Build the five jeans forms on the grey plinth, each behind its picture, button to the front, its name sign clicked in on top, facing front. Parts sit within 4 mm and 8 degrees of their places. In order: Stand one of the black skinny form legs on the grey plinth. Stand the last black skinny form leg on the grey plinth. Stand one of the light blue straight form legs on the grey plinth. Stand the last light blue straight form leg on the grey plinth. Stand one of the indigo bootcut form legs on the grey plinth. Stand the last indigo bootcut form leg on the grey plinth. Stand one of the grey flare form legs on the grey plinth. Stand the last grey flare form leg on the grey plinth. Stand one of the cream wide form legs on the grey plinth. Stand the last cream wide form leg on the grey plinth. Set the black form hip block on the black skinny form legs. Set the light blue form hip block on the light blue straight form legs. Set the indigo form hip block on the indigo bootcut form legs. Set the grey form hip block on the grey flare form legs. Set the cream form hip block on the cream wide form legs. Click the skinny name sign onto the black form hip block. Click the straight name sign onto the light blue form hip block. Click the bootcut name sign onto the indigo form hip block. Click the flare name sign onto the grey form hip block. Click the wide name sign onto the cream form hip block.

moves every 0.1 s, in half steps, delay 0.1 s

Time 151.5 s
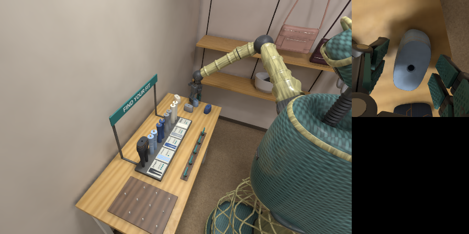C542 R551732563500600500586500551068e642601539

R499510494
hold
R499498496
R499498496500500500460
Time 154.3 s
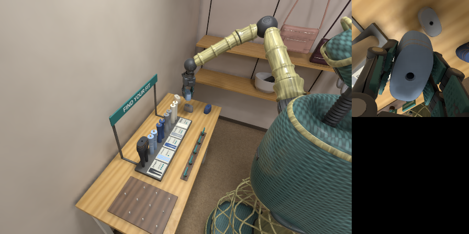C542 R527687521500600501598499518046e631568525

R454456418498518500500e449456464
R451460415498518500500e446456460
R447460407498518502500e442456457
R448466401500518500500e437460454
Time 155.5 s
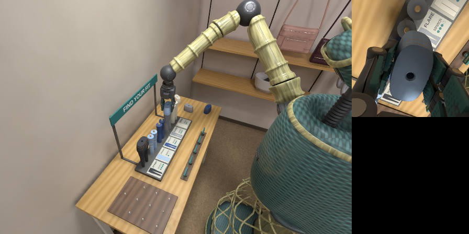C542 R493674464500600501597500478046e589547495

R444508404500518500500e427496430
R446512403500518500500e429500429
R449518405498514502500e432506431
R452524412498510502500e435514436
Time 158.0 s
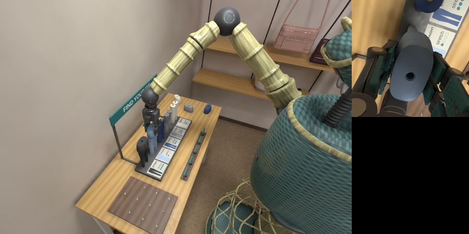C542 R474687430500600500592500462046e558552468

R500508500
R500504500
hold
hold
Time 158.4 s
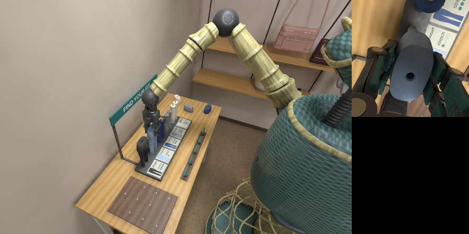C542 R474689430500600500592500462046e557552467

R500498500
hold
hold
R500500498
R500500498500500500523
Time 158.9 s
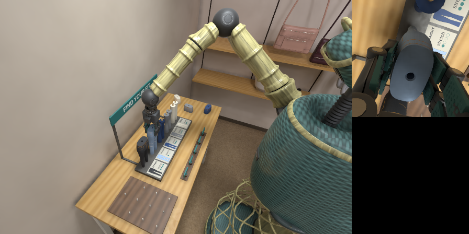C542 R474689430500600500592500462046e557552467

hold
R500500500
hold
hold
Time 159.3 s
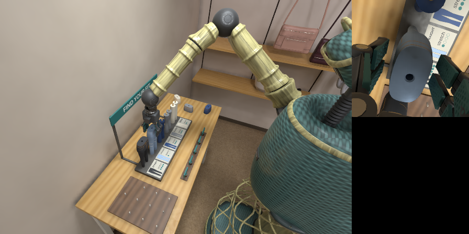C542 R474689430500600500592500462069e557553467

R500482500
R502456500
R507426503e536466506
R510406508e548460514
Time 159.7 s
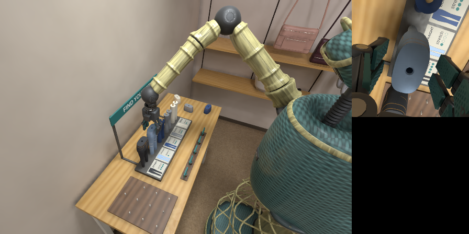C542 R474681431500600500592500462069e562548467

R524414525500502500500e559460526
R543438548500504500500e565466537
R560472567e567476547
R570498577500504498500e565484553
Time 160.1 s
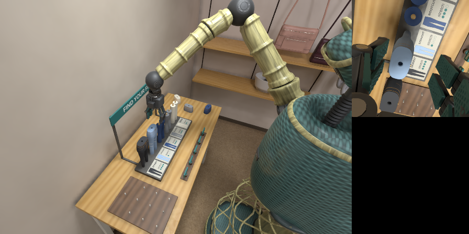C542 R483667440499600500592501460069e576541475

R573516580502506498500e561492554
R573526580e558498551
R573530580500504500500e560500548
R573530580500506500500e560502548
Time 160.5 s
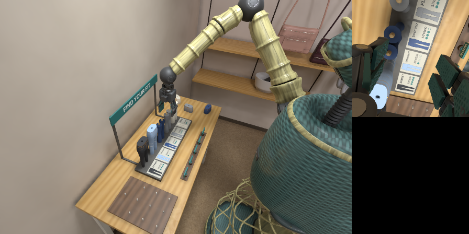C542 R499672457499600500590500457069e590540486

R573530580e557504547
R572532578502504498500e554508543
R570534577502506498500e554510541
R570538577502506498500e554512541
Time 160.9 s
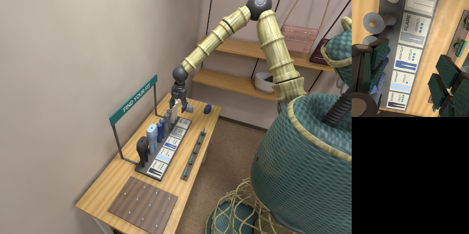C542 R515679474500600500588500453069e603541497

R570540577502504500500e552514540
R568544577502504500500e549516538
R568546575500506500500e546518535
R567548573e542520534
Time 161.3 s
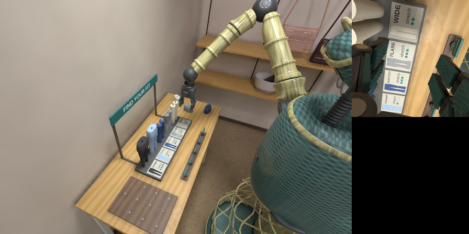C542 R530688491499600499587500450069e614545505

R567550573502504498500e540522534
R567552573502506500500e540526532
R565554572502506500500e539526530
R565552572502504500500e537528531
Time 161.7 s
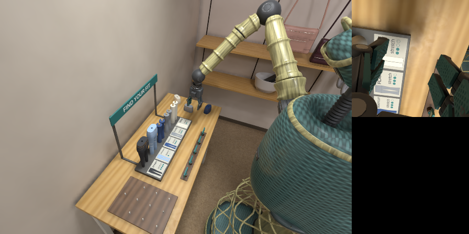C542 R543698504499600499585500447069e622550511

R565552572502504500500e537528531
R565552572502504500500e537530529
R567552571502506498500e537532527
R567552573e538534526
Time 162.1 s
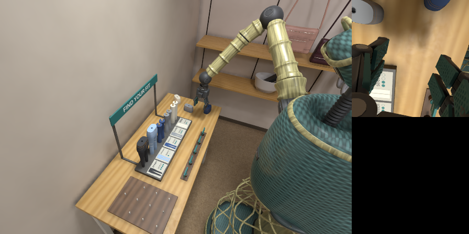C542 R557710520500600500583500445069e631557519

R565548574502504500500e542534526
R567544573502504500500e544532523
R557532563e539526518
R543522546
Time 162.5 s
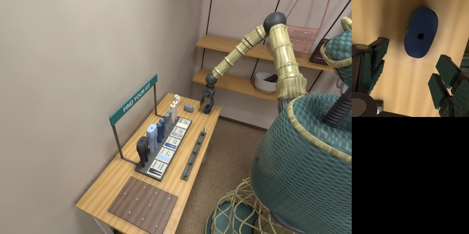C542 R574721537500600499582500442069e644566525

R524510527
hold
hold
R499496496
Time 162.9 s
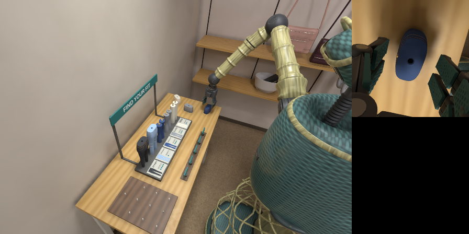C542 R577723541500600500582500442069e646567526

hold
hold
R500498498
hold
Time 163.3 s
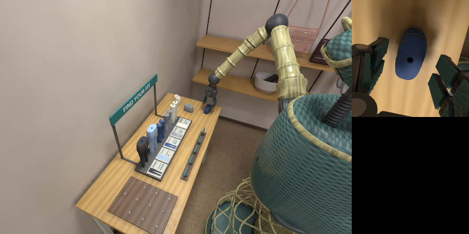C542 R577723541500600500582500442069e646567526

hold
hold
hold
R500524498
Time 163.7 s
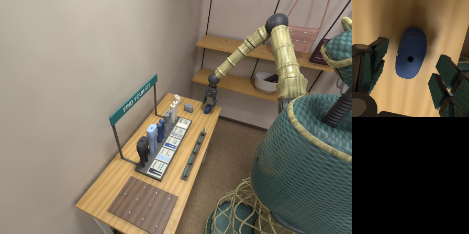C542 R577722540500600500582500442069e646567526

R500548498e479532517
R500556498e480540521
R500548498
R502528498
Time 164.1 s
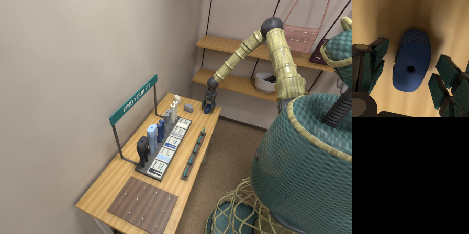C542 R577733540500600500582500442069e641574529

hold
hold
R499496496500500500460
R500498498500500500460
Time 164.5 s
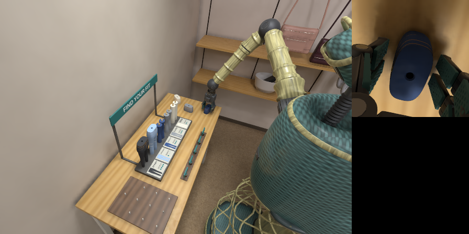C542 R577734540500600500582500442069e640574530

R500500500500500500460
R502500500500500500468
hold
hold
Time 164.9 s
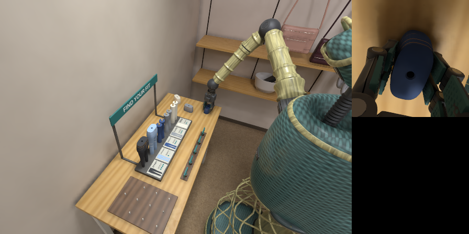C542 R577734540500600500582500442045e640574530

hold
hold
hold
R498474498
R497446497500496500500e530468485
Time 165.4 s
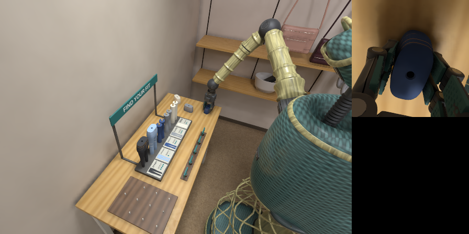C542 R577732540500600500582500442045e641573529

R487416486500478500500e545460480
R478404476500458500500e531446471
R463408463500440500500e505442466
R453424455500432498500e506466478
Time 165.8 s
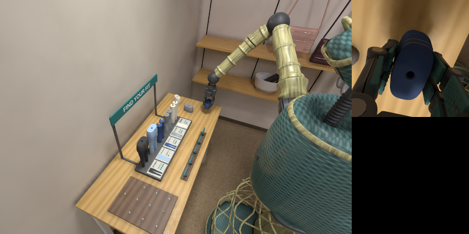C542 R573716537499600500592501461045e646565525

R445438446500430498500e511492494
R443446447500428500500e509502502
R441452445500428500500e497506505
R438456440500430500500e489508506
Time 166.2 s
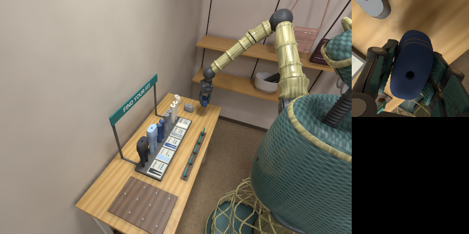C542 R562703526500600500599500514045e647560522

R435458436500430500500e481508506
R437458438500428500500e477508505
R438460440498428500500e470508502
R436460440498430500500e466506501
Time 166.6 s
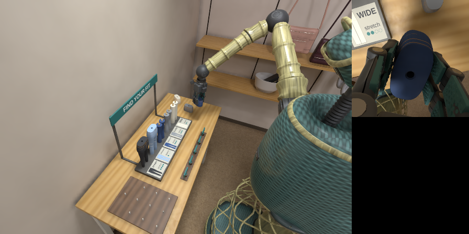C542 R548694513501600501578499563045e642562523

R435464438498430502500e459504499
R435466434500428502500e452502496
R435470434500428500500e443504494
R433474435500430500500e439504493
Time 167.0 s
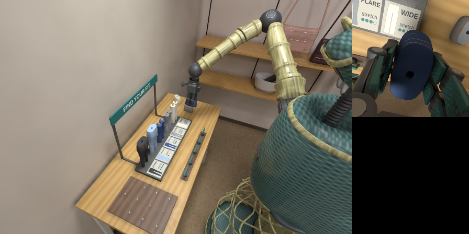C542 R532686498500600501528499596045e629562522

R433478435498430500500e436504489
R431480435498428500500e434506488
R432484433498428502500e431508484
R432486433500430502500e431508482
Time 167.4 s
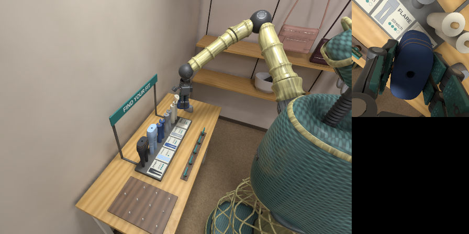C542 R517681485501600500475500597045e614563519

R430486433500430502500e430510480
R431486435500430500500e430510478
R431490435498428500500e429512476
R430494433498430500500e427514475
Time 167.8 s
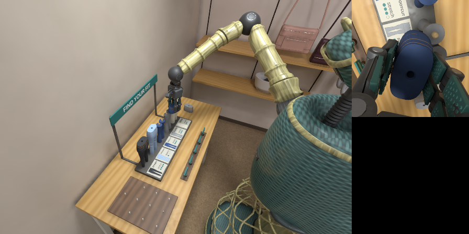C542 R501679471501600500429500570045e598565514

R429504429500438502500e422518470
R429512429500450502500e419520464
R441520443500470502500
R459520462
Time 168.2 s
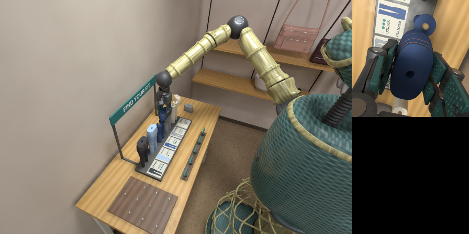C542 R487681457501600501408500540045e581568507

R482514483498498502500
hold
hold
hold
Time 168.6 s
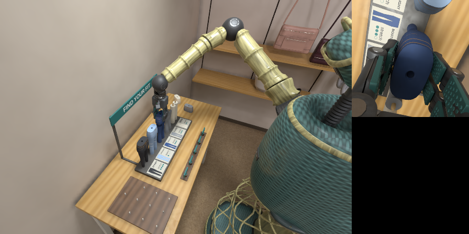C542 R484683455500600500408500539045e578569505

hold
hold
hold
R500500500
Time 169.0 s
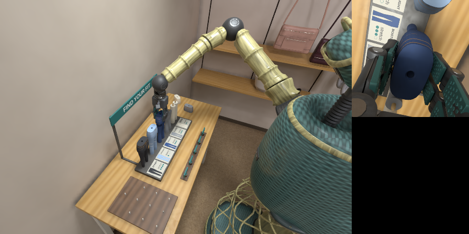C542 R484683455500600500408500539045e579569505

hold
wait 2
R500502498
R499508496
R500516498500498500500
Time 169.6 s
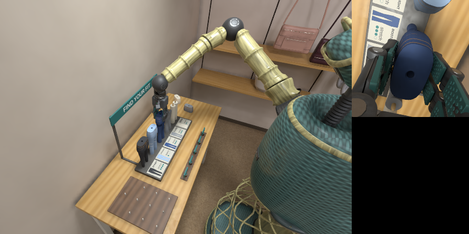C542 R484683455500600500408500539045e578570505

R500520498
R500520500
R500518500
R500514500
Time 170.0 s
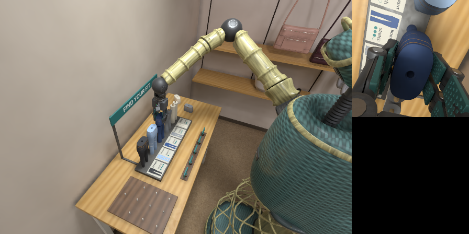C542 R484688455500600500408500538045e576571505

R500508500
hold
hold
R500500500500500500500
